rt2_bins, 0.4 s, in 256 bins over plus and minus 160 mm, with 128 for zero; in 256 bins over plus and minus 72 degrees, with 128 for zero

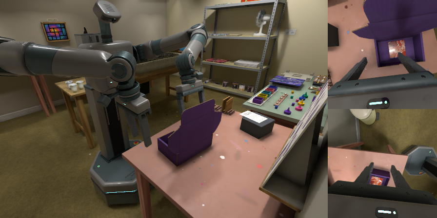R 651 -278 172, 1 14 -99, -100 10 0, 65. L 675 31 128, 28 -5 -96, -19 -98 0, 118. Base. Camera 1040 -570 524, -61 65 -45, 74 67 -3

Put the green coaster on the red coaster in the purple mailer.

0 128 128 128 128 128 128 125 121 222 130 127 124 130 20 128 128 128
